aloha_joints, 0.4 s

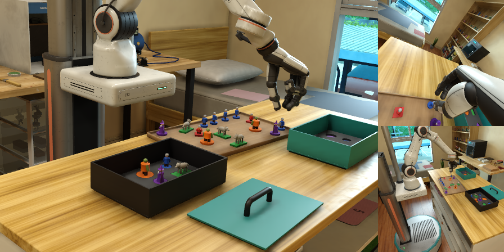R joints -12 23 112 -108 -38 90, 591 240 940, 2 3 -100, 48 88 4, 13, tips 21 49 177, 34 84 178, 9 84 178, -14 57 94, -30 56 85. Torso joints 559. Base. Camera 1317 -1050 1314, -62 72 -31, 74 67 6
[-0.213, 0.400, 1.958, -1.888, -0.665, 1.574, 0.10, 0.021, 0.049, 0.177, 0.034, 0.084, 0.178, 0.009, 0.084, 0.178, -0.014, 0.057, 0.094, -0.030, 0.056, 0.085, 0.559, 0.000, 0.000, 0.000]

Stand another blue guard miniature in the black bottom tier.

[-0.209, 0.471, 1.951, -1.803, -0.636, 1.455, 0.17, 0.021, 0.044, 0.177, 0.034, 0.089, 0.178, 0.009, 0.089, 0.178, -0.015, 0.057, 0.094, -0.030, 0.056, 0.085, 0.559, 0.000, 0.000, -0.001]
